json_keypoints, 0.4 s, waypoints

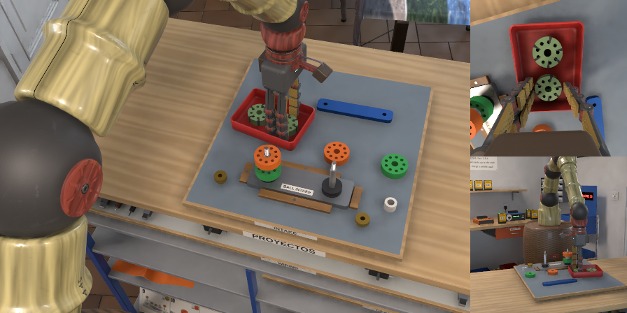R 696 5 48, 0 0 -100, 100 -9 0, 57. Camera 9 -295 868, 53 34 -78, 44 -90 -9
{"arm": {"points": [695.5, 5.8, 168.1, 657.4, 8.9, 47.9, 734.5, 2.0, 48.2]}}

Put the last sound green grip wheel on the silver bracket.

{"arm": {"points": [694.6, -4.8, 208.4, 652.7, 0.7, 88.2, 737.3, -11.3, 88.6]}}
